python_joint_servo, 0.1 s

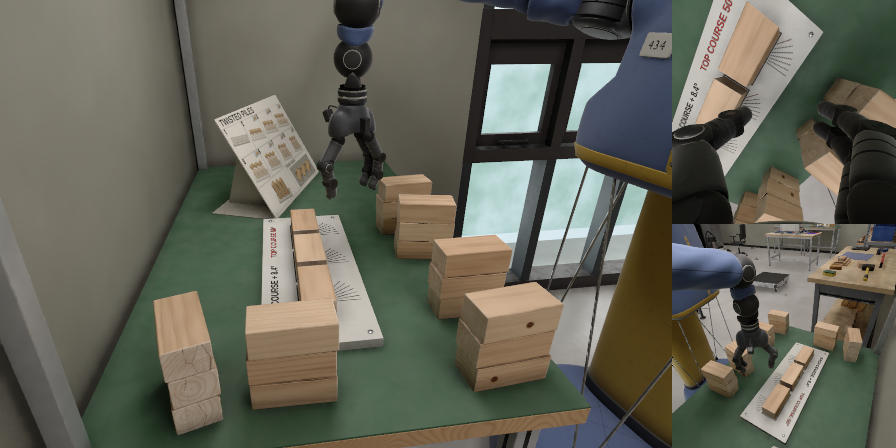R joints 109 51 -117 120 -74 4 -43, 646 -300 159, 0 0 -100, -94 -35 0, 85, tips 0 -54 177, 15 53 178, -15 53 178. Torso joints 644. Base. Camera 961 539 486, -29 -86 -43, -95 32 0
arm.servo_j([1.901, 0.890, -2.040, 2.103, -1.294, 0.064, -0.756])
arm.gripper.move(0.085)
arm.move_thumb(0.000, -0.054, 0.177)
arm.move_index(0.015, 0.053, 0.178)
arm.move_middle(-0.015, 0.053, 0.178)
torso.move(0.644)
base.move(0.000, 0.000, 0.000)

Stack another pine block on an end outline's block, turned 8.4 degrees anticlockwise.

arm.servo_j([1.963, 0.873, -2.083, 2.177, -1.271, 0.089, -0.843])
arm.gripper.move(0.086)
arm.move_thumb(0.000, -0.055, 0.177)
arm.move_index(0.015, 0.054, 0.178)
